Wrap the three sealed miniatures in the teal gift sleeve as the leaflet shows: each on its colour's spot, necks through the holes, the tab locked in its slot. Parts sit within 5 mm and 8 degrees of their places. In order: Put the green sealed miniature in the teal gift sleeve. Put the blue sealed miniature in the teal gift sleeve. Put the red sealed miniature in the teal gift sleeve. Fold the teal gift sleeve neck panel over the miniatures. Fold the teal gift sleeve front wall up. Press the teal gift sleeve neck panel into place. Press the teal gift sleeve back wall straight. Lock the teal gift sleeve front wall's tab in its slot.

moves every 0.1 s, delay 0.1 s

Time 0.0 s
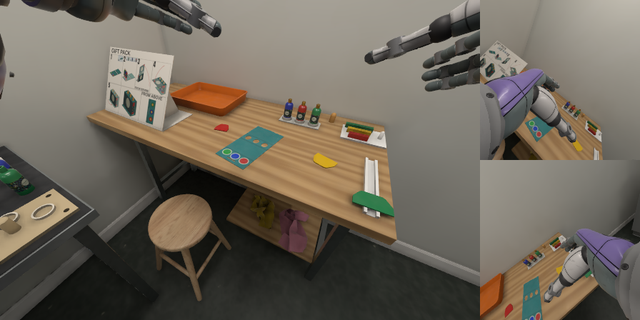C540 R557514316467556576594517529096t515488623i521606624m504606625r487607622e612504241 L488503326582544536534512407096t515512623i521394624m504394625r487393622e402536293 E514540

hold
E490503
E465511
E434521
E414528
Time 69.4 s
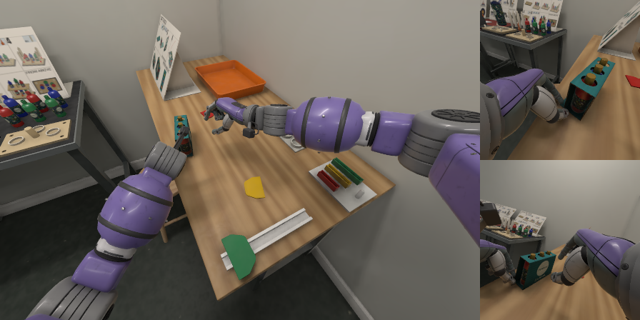C548 R479587366437575518451443566020t515523624i515572626m506543574r490540566e582549302 L448612352524581554593497464016t516475624i516432624m506457567r490459560e433596249 E489548

L480469477t499499500i499501501m500500506r500500504e477496490
L474463477i500505501m500499505
L473461478m500500502r500500501
L475464480m500499501
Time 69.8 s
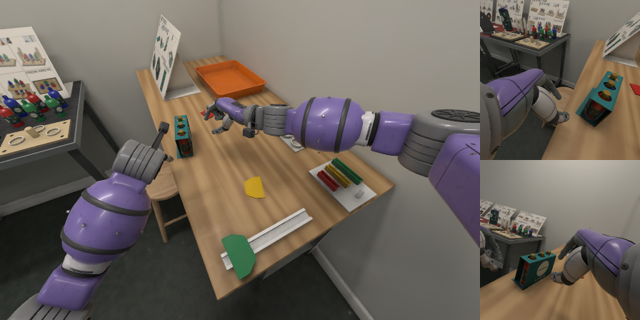C548 R479587366437575518451443566019t515524624i515572626m506543574r490540566e582549302 L439598342524580555593497464018t515476624i515430625m506457573r490460565e424594245 E489548

L481472485
L487481489
L493490495
hold
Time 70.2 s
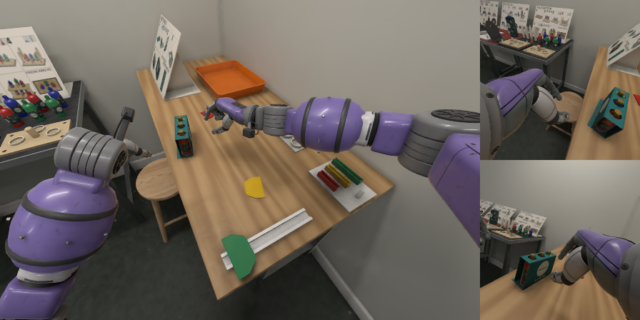C548 R479587366437575518451443566019t515524624i515572626m506543574r490540566e582549302 L432588336524580554593497464017t515476624i515430625m506456574r490460566e420592245 E489548

L500499500
hold
hold
hold
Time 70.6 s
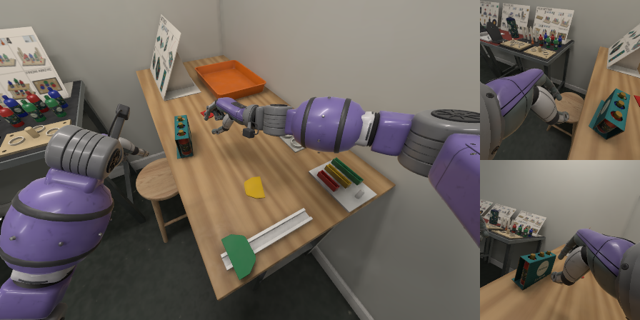C548 R479587366437575518451443566019t515524624i515572626m506543574r490540566e582549302 L432587336524581554593497464017t515476624i515430625m506456574r490460566e420592245 E489548

hold
hold
hold
hold
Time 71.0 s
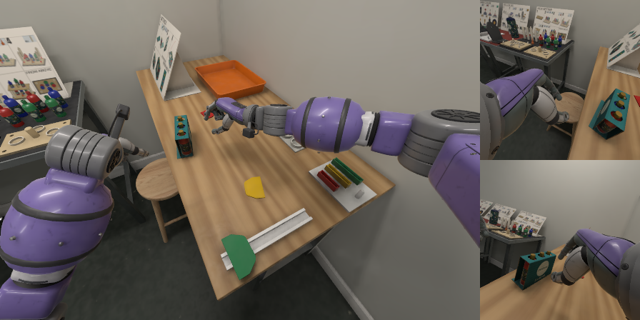C548 R479587366437575518451443566019t515524624i515572626m506543574r490540566e582549302 L432587336524581554593497464017t515476624i515430625m506456574r490460566e420592245 E489548

hold
hold
hold
hold
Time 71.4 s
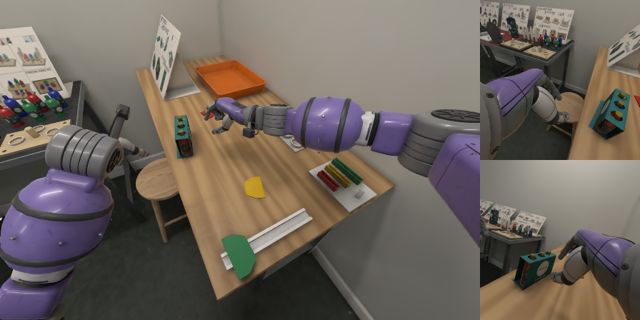C548 R479587366437575518451443566019t515524624i515572626m506543574r490540566e582549302 L432587336524581554593497464017t515476624i515430625m506456574r490460566e420592245 E489548

done
